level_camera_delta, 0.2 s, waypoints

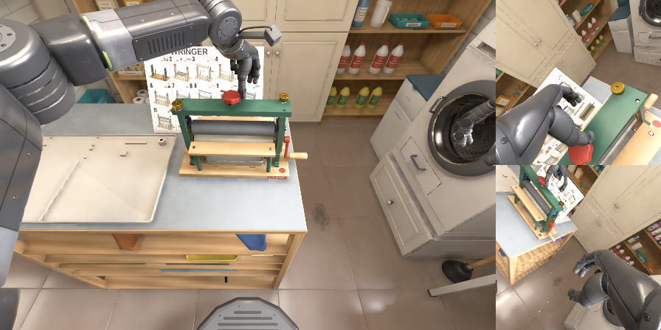R 395 277 263, 0 100 0, -34 0 94, 33, tips 15 23 125, 24 70 126, 6 71 126, -10 40 66, -21 39 60. L -3 331 548, 0 100 0, -37 0 -93, 65, tips 21 -7 124, 24 -86 126, 7 -86 126, -10 -40 66, -21 -39 59. Base. Head 0 50. Camera 1438, 0 77 63, 100 0 0

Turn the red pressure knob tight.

R500500500500500500501t500500500r500500500l500500500 L493501492500492500507t492507499i500500500m500499500r500500500l501500499 B500500500
